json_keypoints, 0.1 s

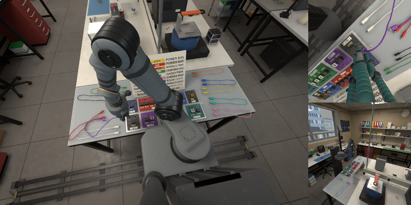R 294 290 998, -2 1 -100, -2 100 1, 22. Base. Camera 2 156 1698, 46 -8 -89, -17 -98 0
{"arm": {"points": [296.4, 288.7, 1118.1, 294.6, 269.0, 997.9, 293.6, 310.6, 998.3]}, "base": [0.0, 0.0, 0.000]}

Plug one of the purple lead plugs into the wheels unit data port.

{"arm": {"points": [297.0, 289.6, 1117.6, 295.1, 272.3, 997.5, 294.2, 308.6, 997.8]}, "base": [-0.1, -59.6, -0.001]}
